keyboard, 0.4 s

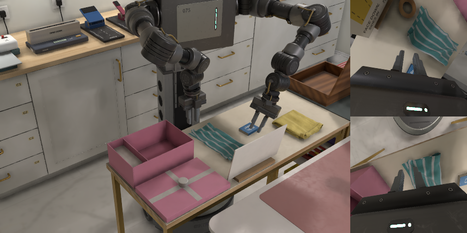R 67 986 1529, 3 100 -3, 85 -1 53, 26. L 321 967 1437, -35 92 -16, -81 -22 54, 24. Base. Camera 1053, 0 54 84, 100 1 0

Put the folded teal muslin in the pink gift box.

R> a1 r12 s11 i2 e9 j1 L> d3 r13 w15 i8 q14 l4
